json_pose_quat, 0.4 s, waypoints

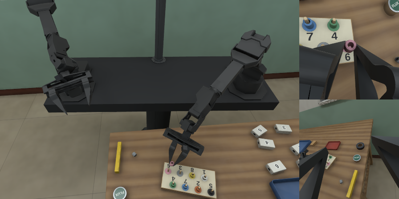R 430 -285 1107, 85 43 -29, 44 -90 -6, 66. L 502 20 873, 52 -40 -76, -50 -86 11, 14. Camera 791 -69 1525, -68 1 -73, 1 100 0
{"right": {"position": [0.430, -0.285, 1.107], "rotation": [0.158, -0.787, -0.162, -0.574], "gripper": 0.066}, "left": {"position": [0.502, 0.020, 0.873], "rotation": [0.139, 0.909, -0.227, 0.321], "gripper": 0.014}}

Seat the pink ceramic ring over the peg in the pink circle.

{"right": {"rotation": [0.158, -0.788, -0.162, -0.573]}, "left": {"position": [0.507, 0.011, 0.863], "rotation": [0.109, 0.886, -0.268, 0.362], "gripper": 0.004}}
